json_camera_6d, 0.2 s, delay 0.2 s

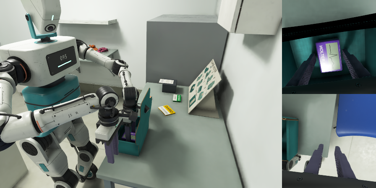R -108 239 666, 0 88 47, -27 45 -85, 32. L -53 226 923, 0 88 47, -26 46 -85, 74. Base. Camera 650, 0 -88 -47
{"right": {"position": [-0.108, 0.239, 0.666], "rotation": [0.964, 0.125, -0.234, -0.265, 0.453, -0.851], "gripper": 0.032}, "left": {"position": [-0.053, 0.226, 0.923], "rotation": [0.966, 0.123, -0.228, -0.259, 0.456, -0.851], "gripper": 0.074}, "base": [0.000, 0.000, 0.000]}

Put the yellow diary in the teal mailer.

{"right": {"position": [-0.108, 0.239, 0.666], "rotation": [0.964, 0.125, -0.234, -0.265, 0.453, -0.851], "gripper": 0.032}, "left": {"position": [-0.050, 0.149, 0.907], "rotation": [0.956, 0.109, -0.273, -0.292, 0.462, -0.837], "gripper": 0.074}, "base": [0.000, 0.000, 0.000]}
